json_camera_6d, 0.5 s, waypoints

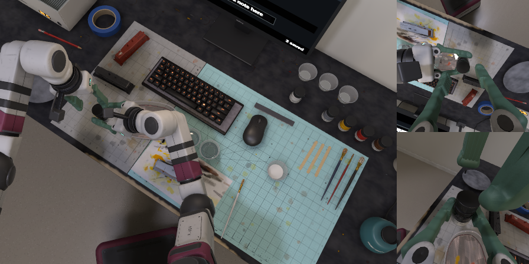R -272 -50 926, -84 -15 53, 33 -90 27, 30. L -277 -75 847, 12 33 94, -99 8 10, 52. Camera 1015, 2 -29 -96
{"right": {"position": [-0.272, -0.050, 0.926], "rotation": [-0.434, -0.402, -0.806, 0.331, -0.904, 0.272], "gripper": 0.030}, "left": {"position": [-0.277, -0.075, 0.847], "rotation": [0.044, 0.941, -0.336, -0.992, 0.081, 0.097], "gripper": 0.052}}

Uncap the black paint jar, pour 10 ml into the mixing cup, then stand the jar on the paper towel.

{"right": {"position": [-0.272, -0.050, 0.926], "rotation": [-0.434, -0.402, -0.806, 0.331, -0.904, 0.272], "gripper": 0.000}, "left": {"position": [-0.273, -0.069, 0.873], "rotation": [0.044, 0.941, -0.336, -0.992, 0.081, 0.097], "gripper": 0.052}}
